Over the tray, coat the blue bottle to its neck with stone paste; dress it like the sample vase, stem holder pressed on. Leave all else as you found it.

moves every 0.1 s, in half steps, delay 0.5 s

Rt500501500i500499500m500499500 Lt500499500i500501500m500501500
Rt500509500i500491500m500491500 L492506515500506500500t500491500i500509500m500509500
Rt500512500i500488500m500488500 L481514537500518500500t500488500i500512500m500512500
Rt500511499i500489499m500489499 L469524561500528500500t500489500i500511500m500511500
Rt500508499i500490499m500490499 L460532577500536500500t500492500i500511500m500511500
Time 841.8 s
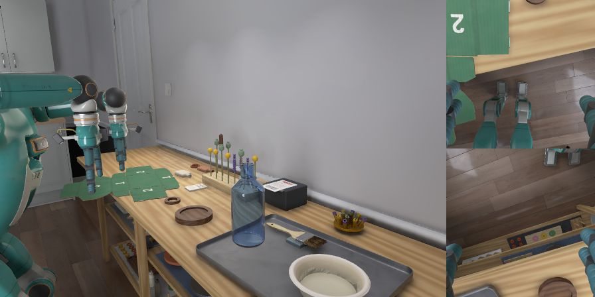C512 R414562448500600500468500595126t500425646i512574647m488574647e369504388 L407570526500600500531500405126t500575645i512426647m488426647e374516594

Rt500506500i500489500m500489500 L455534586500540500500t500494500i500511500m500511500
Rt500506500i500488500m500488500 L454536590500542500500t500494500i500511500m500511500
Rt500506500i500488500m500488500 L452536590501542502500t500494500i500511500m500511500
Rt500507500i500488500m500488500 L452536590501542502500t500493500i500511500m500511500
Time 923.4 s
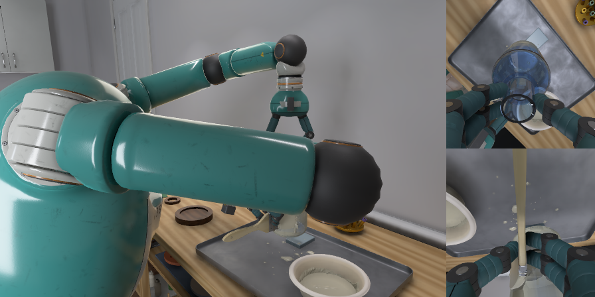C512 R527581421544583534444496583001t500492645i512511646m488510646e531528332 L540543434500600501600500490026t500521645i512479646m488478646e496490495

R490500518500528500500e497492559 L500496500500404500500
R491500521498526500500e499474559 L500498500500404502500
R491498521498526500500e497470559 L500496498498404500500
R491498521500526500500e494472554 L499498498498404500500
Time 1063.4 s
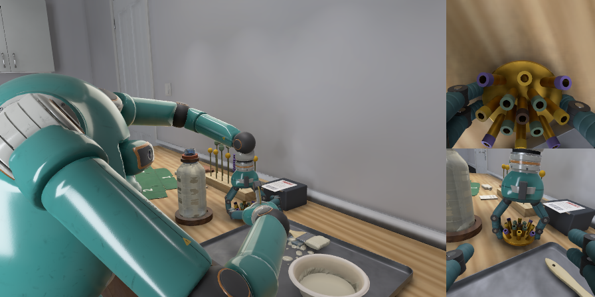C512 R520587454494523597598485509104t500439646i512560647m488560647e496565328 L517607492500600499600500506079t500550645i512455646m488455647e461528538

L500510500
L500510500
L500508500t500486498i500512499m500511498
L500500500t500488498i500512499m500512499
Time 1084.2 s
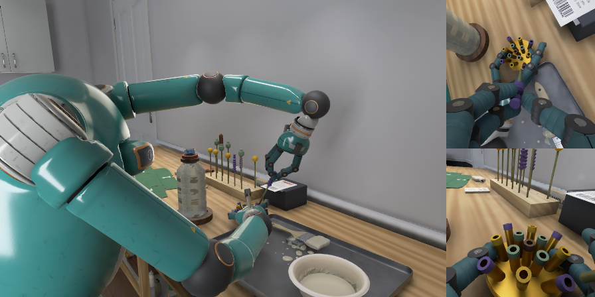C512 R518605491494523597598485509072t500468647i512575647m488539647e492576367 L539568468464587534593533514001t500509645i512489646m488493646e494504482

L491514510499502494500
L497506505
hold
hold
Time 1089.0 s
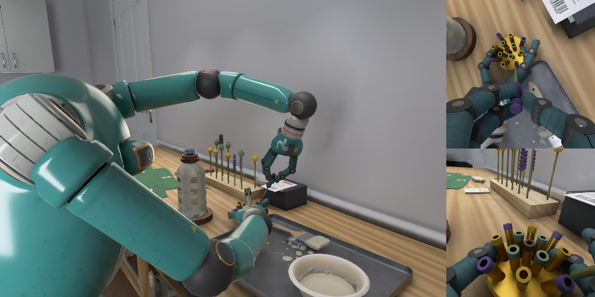C512 R518605491494523597598485509072t500468647i512575647m488539647e492576367 L538571470475592531597523510001t500509645i512489646m488492646e491501492

Rt500508501
Rt500505501m500495501
Rt500503500
Rt500503500
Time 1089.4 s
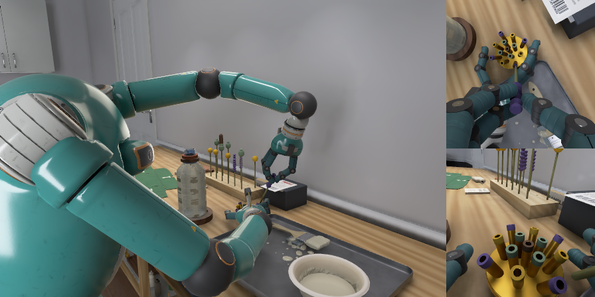C512 R518605491494523597598485509115t500436645i512576646m488561645e492576367 L538571470475592531597523510001t500509645i512489646m488492646e491501492

Rt500502500
Rt500500501
R500500500500502500500
R503500497500508500500t500499500
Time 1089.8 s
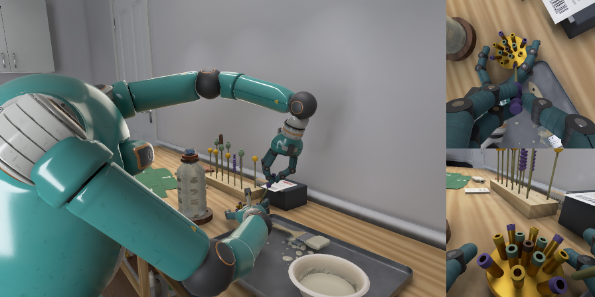C512 R518605491494523597598485509104t500443646i512576646m488553647e492576367 L538571470475592531597523510001t500509645i512489646m488492646e491501492

R505502495500516500500
R505502495500518502500
R505500495500516500500t500501499
Rm500500499
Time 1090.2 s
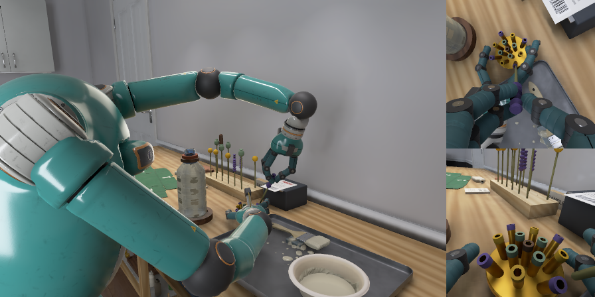C512 R518605491494523597598485509102t500445646i512576646m488552647e492576367 L538571470475592531597523510001t500509645i512489646m488492646e491501492

Rt500502499
Rt500501500
R500500500
Rt500502500m500492500
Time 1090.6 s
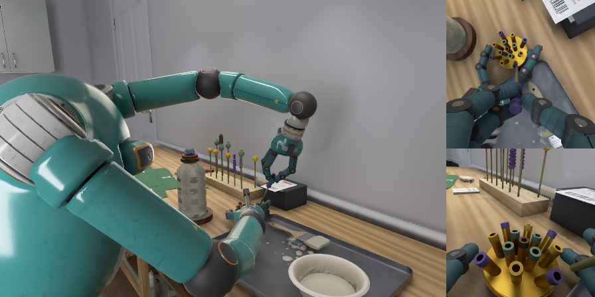C512 R519605490505523597599485499103t500444646i512576646m488552647e494575364 L538571470475592531597523510001t500508645i512489646m488492646e491501492

Rt500518500m500479500
hold
Rt500514499
Rt500509498m500491500
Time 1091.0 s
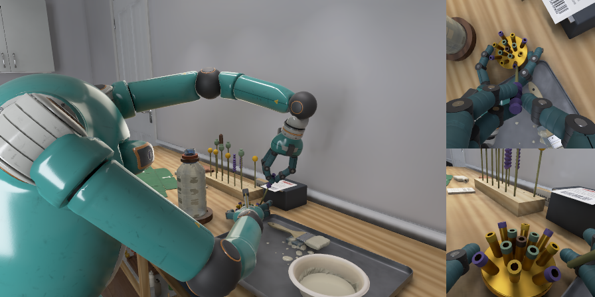C512 R519605489507522597599485496101t500446645i512576646m488552646e495574363 L538571470475592531597523510001t500508645i512489646m488492646e491501492

Rt500512497m500487499
Rt500513496m500482498
Rt500516495m500479496
Rt500516496
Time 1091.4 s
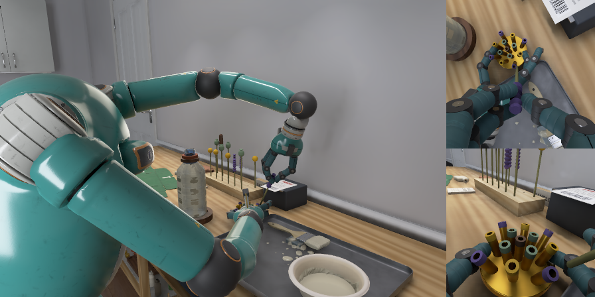C512 R519605489507523597599485496079t500460646i512576646m488536647e495574363 L538571470475592531597523510001t500508645i512489646m488492646e491501492

Rt500515498m500478496
hold
hold
hold
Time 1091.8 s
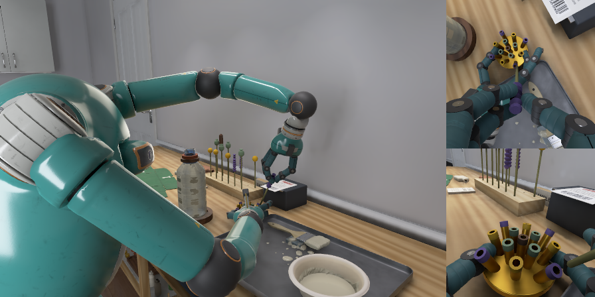C512 R519605489507523597599485496075t500465643i512576646m488538648e495574363 L538571470475592531597523510001t500508645i512489646m488492646e491501492

R500502500
R500504500
R500504500
R500504500
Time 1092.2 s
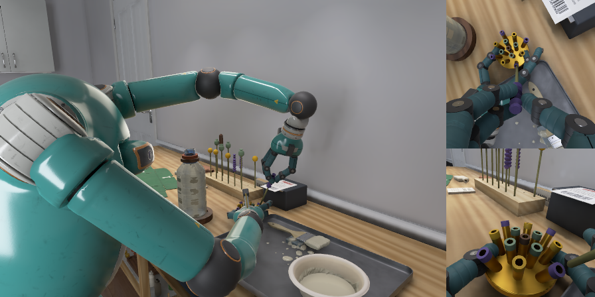C512 R519605489507523597599485496073t500467643i512576646m488539648e495574363 L538571470475592531597523510001t500508645i512489646m488492646e491501492

R500504500
hold
hold
hold
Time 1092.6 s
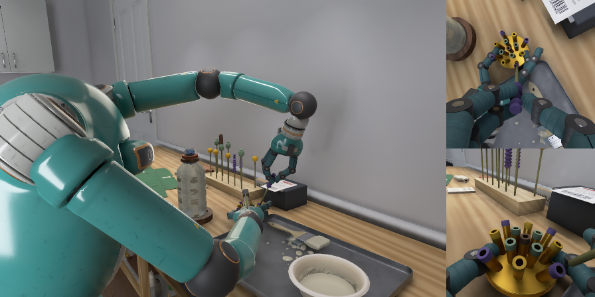C512 R519605489507522597599485496073t500468644i512576646m488539648e494575363 L538571470475592531597523510001t500508645i512489646m488492646e491501492

hold
hold
hold
hold
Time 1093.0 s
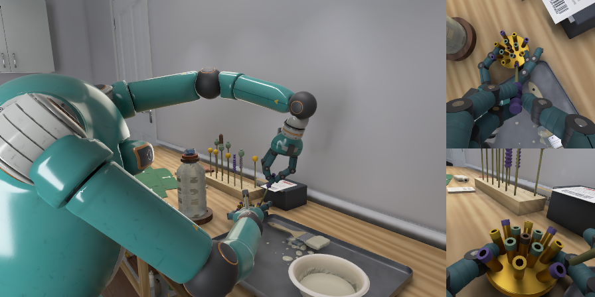C512 R519605489507522597599484496072t500468644i512576646m488539648e494575364 L538571470475592531597523510001t500508645i512489646m488492646e491501492

L492504500501502496500
L484506500500504492500i500506498m500503499
L488504499
L496502499
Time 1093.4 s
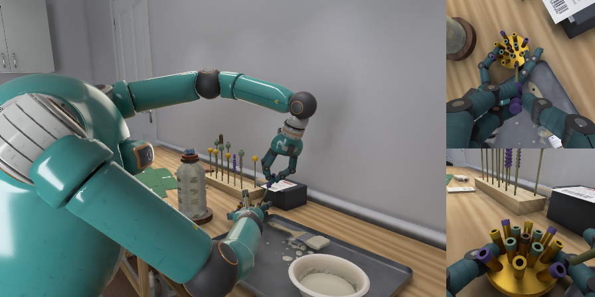C512 R519606489507522597599484496072t500468644i512576646m488539648e494575364 L538571470475592531597523510001t500508645i512489646m488492646e491501492

R502502499
hold
hold
L500504502
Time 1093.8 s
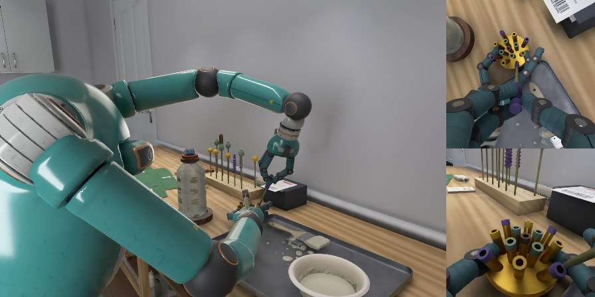C512 R519606489507522597599484496072t500468644i512576646m488539648e494575364 L536572470479593531598520509001t500509645i512489646m488493646e490500495

L497508503
L497510505
L497510505
L497512505
